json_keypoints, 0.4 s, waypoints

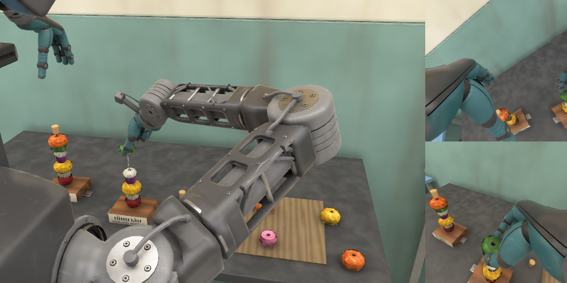R 562 -2 209, -8 49 -87, 98 18 1, 21, tips 16 20 124, 15 69 126, 6 43 68, -10 41 61. L 545 148 414, 0 0 -100, -100 0 0, 96, tips 15 12 123, 21 -106 124, 4 -106 125, -13 -107 122. Base. Camera -303 -411 681, 88 19 -44, 21 -98 -1
{"right": {"points": [572.0, -61.1, 313.1, 542.0, -6.1, 208.8, 582.0, 1.3, 209.0], "thumb": [16.4, 20.3, 124.4], "index": [14.8, 68.6, 125.6], "middle": [6.3, 43.4, 68.2], "ring": [-9.6, 40.8, 60.8]}, "left": {"points": [545.1, 148.3, 534.1, 487.1, 148.3, 414.1, 603.1, 148.3, 414.1], "thumb": [15.1, 12.0, 123.1], "index": [21.1, -105.7, 124.2], "middle": [4.0, -106.2, 125.3], "ring": [-12.5, -106.9, 121.5]}, "base": [0.0, 0.0, 0.000]}

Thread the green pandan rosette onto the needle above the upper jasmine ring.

{"right": {"points": [572.1, -60.8, 271.3, 549.3, -4.4, 167.0, 574.7, 0.2, 167.2], "thumb": [16.9, 27.0, 123.4], "index": [15.4, 63.1, 124.5], "middle": [6.2, 43.4, 69.4], "ring": [-9.6, 39.9, 61.3]}, "base": [-0.8, 0.0, 0.000]}
